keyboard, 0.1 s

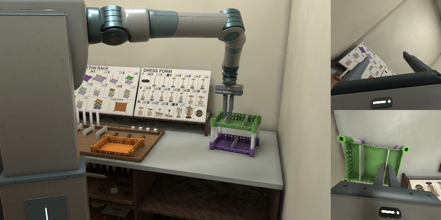R 310 467 1455, 0 100 0, -91 0 42, 14. L -585 277 1451, 37 -37 85, 38 -78 -50, 128. Base. Camera 624, 0 28 96, 100 0 0

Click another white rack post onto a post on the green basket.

R> a7 r12 w2 q1
